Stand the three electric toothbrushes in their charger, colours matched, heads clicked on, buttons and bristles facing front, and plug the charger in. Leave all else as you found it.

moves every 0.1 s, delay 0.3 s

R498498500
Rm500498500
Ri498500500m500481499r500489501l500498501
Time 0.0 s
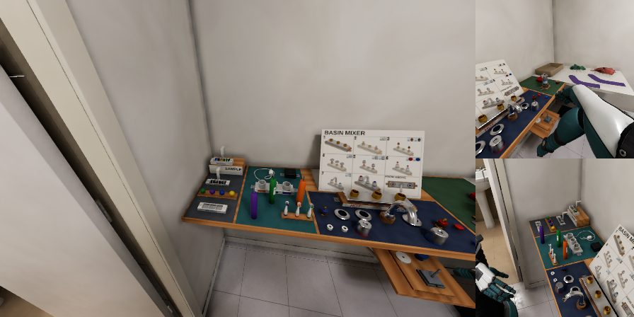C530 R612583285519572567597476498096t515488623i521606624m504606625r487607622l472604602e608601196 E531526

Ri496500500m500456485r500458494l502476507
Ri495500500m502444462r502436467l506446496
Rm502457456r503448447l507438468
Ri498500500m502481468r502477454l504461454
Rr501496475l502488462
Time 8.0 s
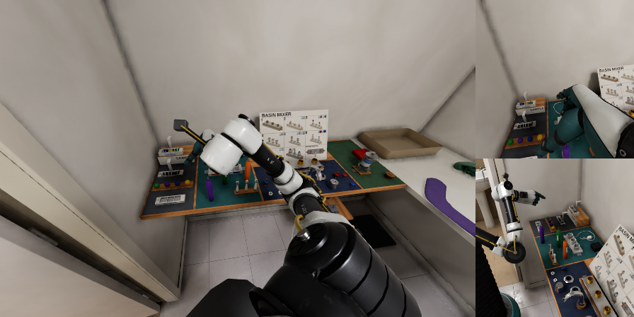C540 R464581358435569532527481595072t515488623i516605624m506544574r490540566l479539560e550602327 E456539

R482505487487495517500
R482505486485496518500
R482505484482496520500
R483504483479496522500
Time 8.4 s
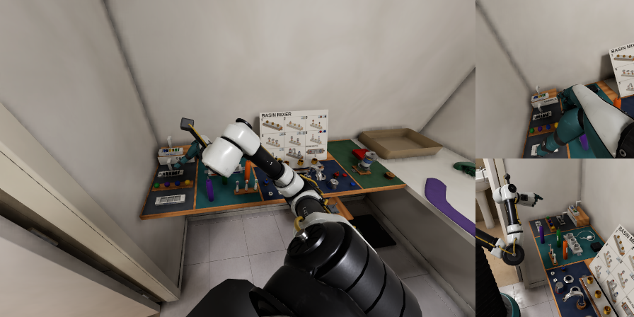C540 R458583355422560521523497597072t515488623i516605624m506544574r490540566l479539560e552603325 E456539

R485503483475497524500
R486501483472498525500
R488499484469499525500
R490497486466500525500
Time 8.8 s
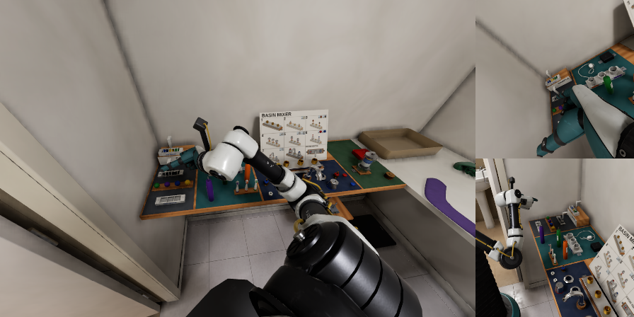C540 R449585347405532501512534593072t515488623i516605624m506544574r490540566l479539560e556605322 E456539

R493495490463501526500
R496494494461503526500
R500494498459504526500
R503494503457504526500
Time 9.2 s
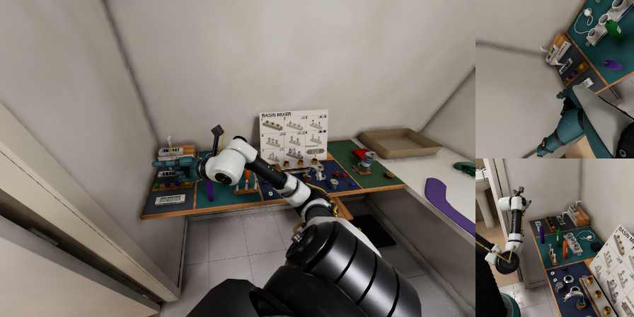C540 R444583340400492494490575566072t515488623i516605624m506544574r490540566l479539560e560607319 E456539

R506495509455505526500
R509497513454506526500
R512499517455507526500
R515501522455508526500
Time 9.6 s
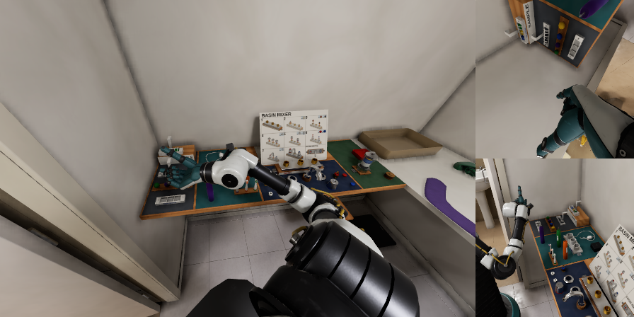C540 R445580342412457518458590512072t515488623i516605624m506544574r490540566l479539560e565608314 E456539

R518504525455509526500
R521508527457509526500
R523511528459510526500e512500489
R524513529461511525500e511497492
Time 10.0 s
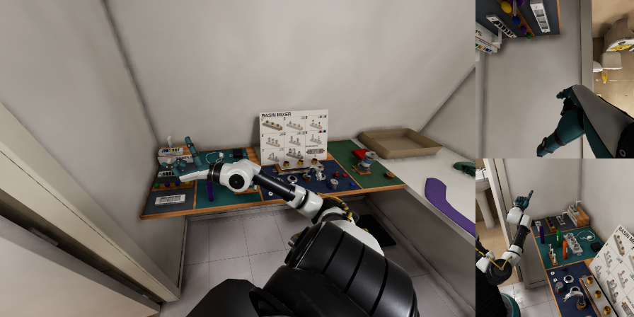C540 R452580353435453560426557465072t515488623i516605624m506544574r490540566l479539560e571608310 E456539

R525515528464511525500e510497492
R527517526467512525500e509498491
R528519525470513523500
R528518523473513522500
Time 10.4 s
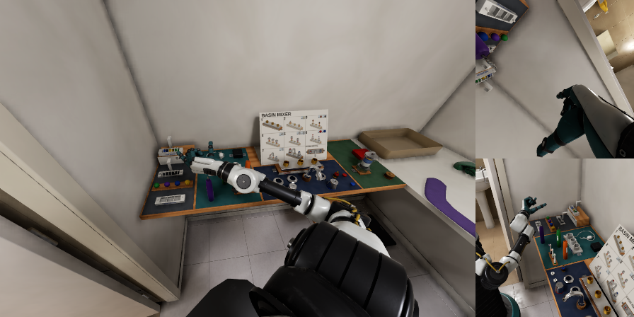C540 R464587367460480589409499459072t515488623i516605624m506544574r490540566l479539560e576607306 E456539

R527519520477512521500
R526519518480512520500
R525517516483512517500
R523516513485511515500
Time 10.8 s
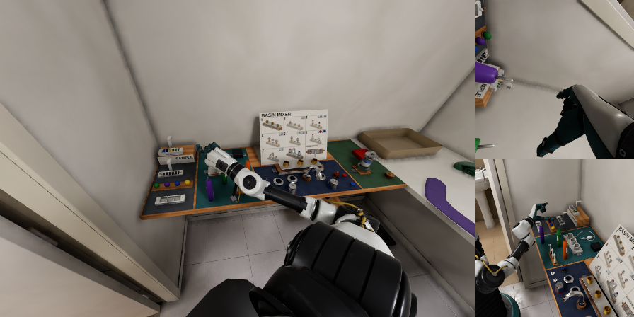C540 R478597379479512597412455486072t515488623i516605624m506544574r490540566l479539560e580606303 E456539

R520513510488509513500
R517511508491508510500
R513509506493507508500
R509506503495505506500
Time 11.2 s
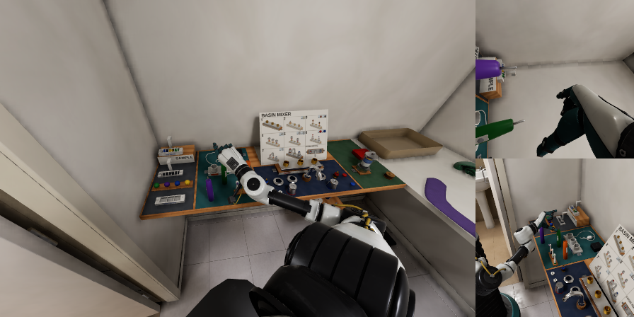C540 R489606385489532594427434514072t515488623i516605624m506544574r490540566l479539560e582605300 E456539

R505503502497503503500
hold
hold
R499498499500500500500
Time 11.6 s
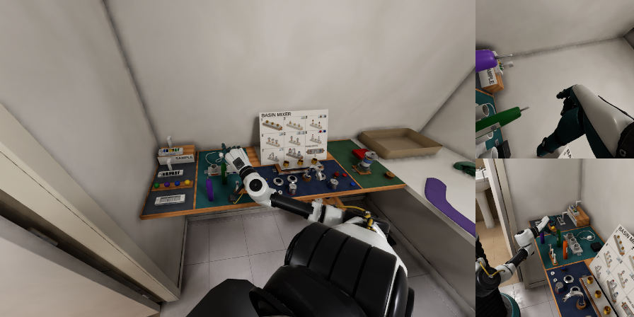C540 R495611388493540591436428527072t515488623i516605624m506544574r490540566l479539560e584605299 E456539

hold
R498498499t500508501i499493501
R497499497498502502500t500512501i499489501
R495499495496503504500t500514501i500487501
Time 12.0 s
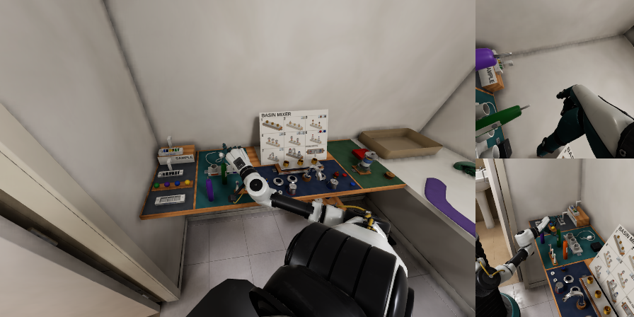C540 R496611388493541591437428528072t515488623i516605624m506544574r490540566l479539560e584604299 E456539

R494498493493505507500t500512500i500487500
R493498491491506509500t500513500i500487500
R492499490490507510500t500513500i500487500
R491499490489508510500t500503500i500496500
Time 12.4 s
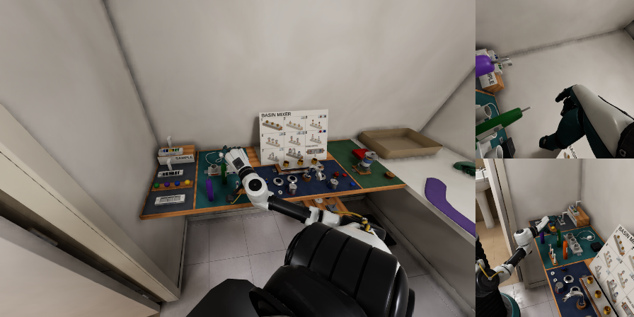C540 R495611387494545589441426533052t515501624i515593625m506544574r490540566l479539560e582609297 E456539

R491499490488508511500t500515499i501485499m500500498r500500498l500500498
R492499490488508511500t500503500i500495500m501500500r500501500l500500499
R492499490489508511500t500503500
R492499490489508511500t500499500m500500501r500500501l500500501
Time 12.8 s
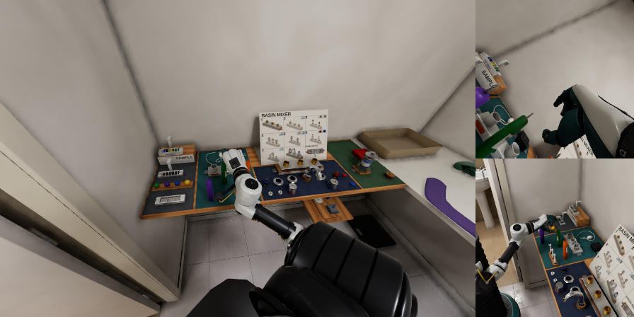C540 R492612382495558582457425551035t515512624i515580625m506544574r490540566l479539560e569623288 E456539

R493499490488508511500t500501500
R493499491488508511500
R494499491488508511500
R494499491489508511500
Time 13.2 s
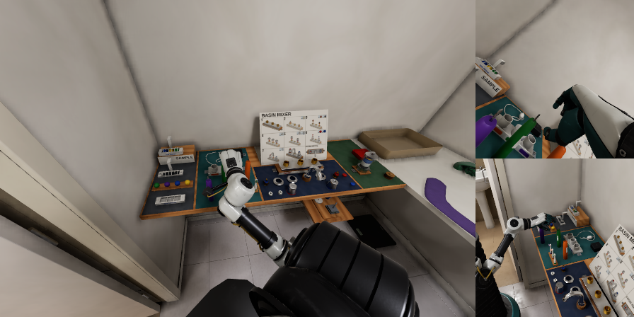C540 R489612378493570571477430567027t515517624i515575625m507544574r490540566l479539559e551633281 E456539

R493499490489508511500
R493499490488508511500
R493499491488508511500
R494500491488508510500
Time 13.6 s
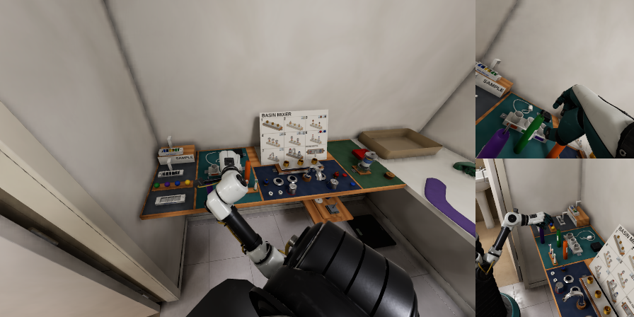C540 R486613374488580559497440580026t515518624i515575625m506544574r490540566l479539560e537637278 E456539

R494500490488508511500
R494499490489508511500
R494499490489508511500
R494500490488508511500
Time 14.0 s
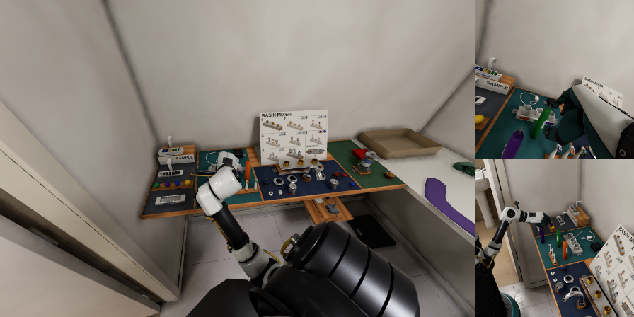C540 R484614369480587545516457589026t515518624i515575625m506544574r490540566l479539560e524637278 E456539

R494500490488508511500
R494500490489508510500
R494501490489507509500
R494500491490506509500
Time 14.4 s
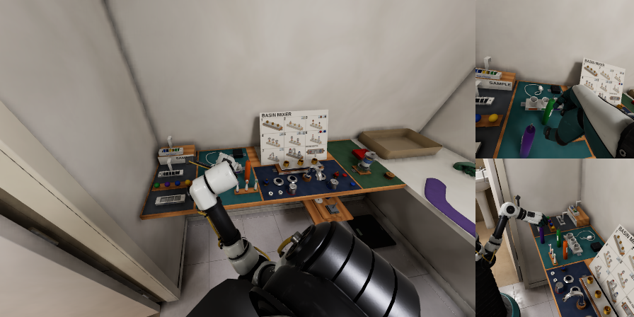C540 R481614365470589533533477592026t515518624i515575625m506544574r490540566l479539560e516636279 E456539

R496499493493505507500
R497499495496503504500
hold
R499499498
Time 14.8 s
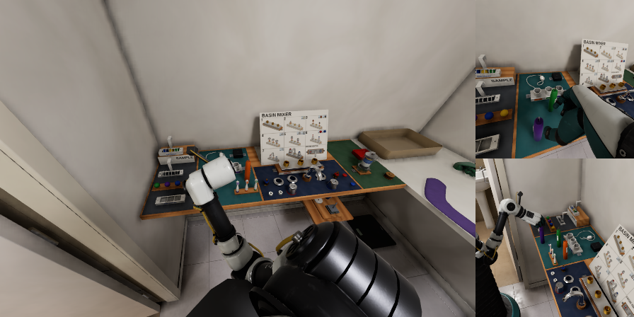C540 R478615361460589523544497590026t515518624i515575625m506544574r490540566l479539560e511634282 E456539

hold
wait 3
R499497498
hold
hold
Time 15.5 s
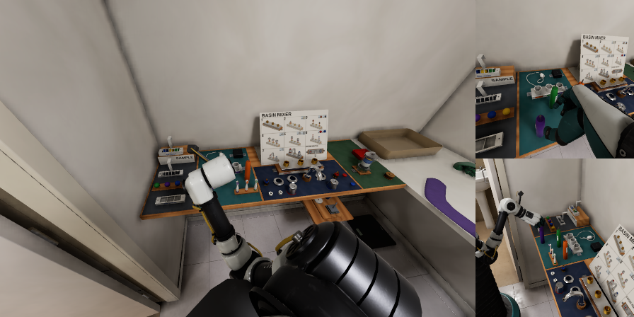C540 R477615360458588522546500589026t515518624i515575625m506544574r490540566l479539560e510634282 E456539

hold
R500500499500498501500
R500502500501496503500
R502504502502493505500
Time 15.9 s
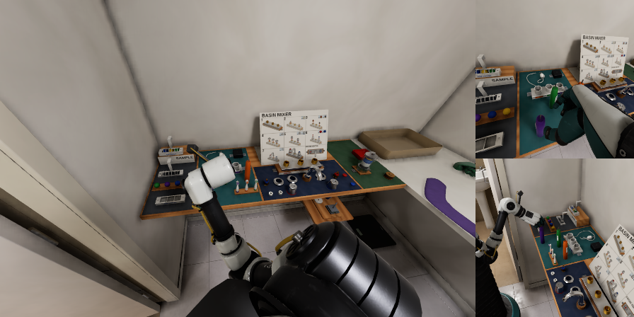C540 R477615360458588522546500589026t515518624i515575625m506544574r490540566l479539560e510634282 E456539

R502506502503490506500
R498512502503490506500t500506499i500495499m500500499r500500499l500500499
R493516503502492505500t500503500i500498500m500500501r500501500l501500500
R488518503501496503500t500507499i500493499m500500499r500500499l500500499
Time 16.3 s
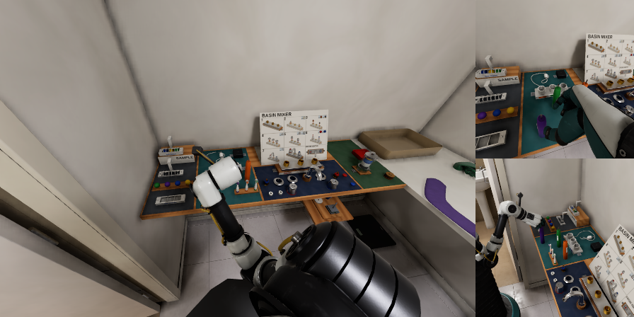C540 R478617361452586520538500592026t515518624i515575625m506544574r490540566l479539560e518635283 E456539

R486518503t500502501i500497501m500500501r500500501l500500501
R488515502t500503500
R492510501t500502501i500497501
R496504500t500504500i500495500
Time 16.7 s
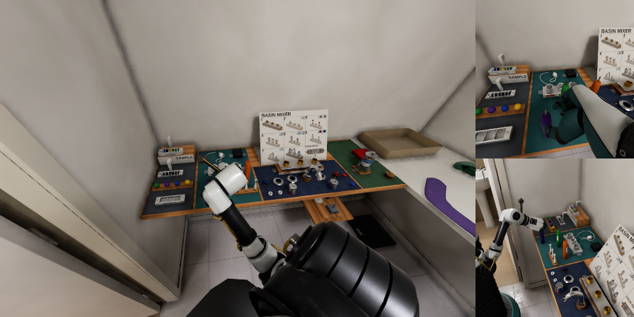C540 R474624362445582517529500596018t515523624i515570625m506543574r490540566l479539559e531636281 E456539

R499500500i500494500
Rt499505500i500494500
Ri500494500
Rt500501500i500497499
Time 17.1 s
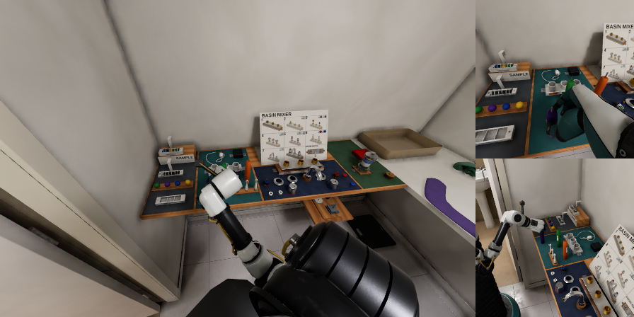C540 R471628363445582517530500596013t516527624i515567626m506543575r490540567l478539560e528637278 E456539

Rt501508498i501490497m500500498r500500498l501500498
R499497499t502516495i503484494m500500497r500500497
R499490499t502521493i503480493l501500497
R499482501500499500500m500500497r500500497l501500497
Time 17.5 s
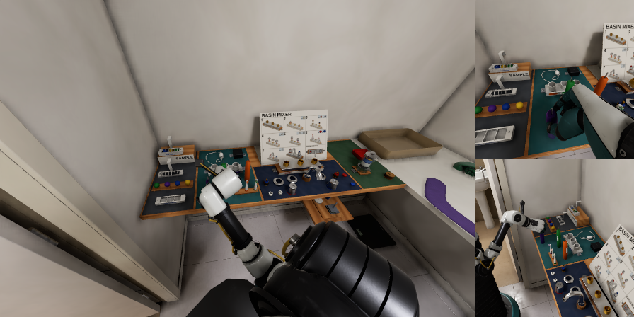C540 R471628363445582517530500596011t515527625i515563626m506544575r490540567l478539560e528637278 E456539

R499480511500494500500t502520494i503480493m500500497r500500497
R500482523501489500500m500500497r500500497l500500498
R502486533500486500500m500500497r500500497l500500498
R503490538499483500500
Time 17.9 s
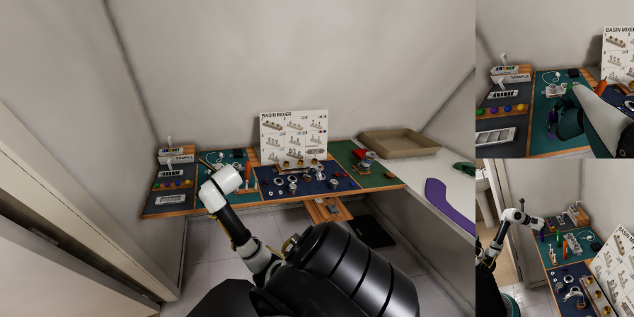C540 R471624364445582516528500596008t515530624i515562625m506544571r490540563l479539556e527637281 E456539

R505491540500482500500m500500497r500500497l500501498
R507491540500481500500
R511491539500481500500m500500497r500501498l500501498
R515491540501480500500
